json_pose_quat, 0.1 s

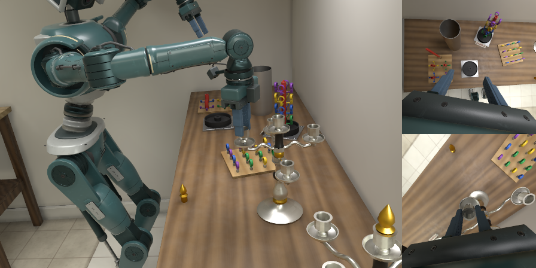R 550 -414 1056, 1 1 -100, 49 87 1, 29. L 437 262 1186, 41 -10 -91, -25 -97 0, 68. Base. Camera 517 -1272 1439, -8 91 -41, 99 4 -10
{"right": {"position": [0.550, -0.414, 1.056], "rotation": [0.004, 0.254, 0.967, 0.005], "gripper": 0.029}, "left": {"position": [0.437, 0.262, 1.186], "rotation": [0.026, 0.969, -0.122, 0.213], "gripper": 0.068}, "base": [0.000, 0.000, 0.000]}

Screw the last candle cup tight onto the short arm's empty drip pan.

{"right": {"position": [0.551, -0.412, 1.055], "rotation": [0.004, 0.254, 0.967, 0.004], "gripper": 0.000}}
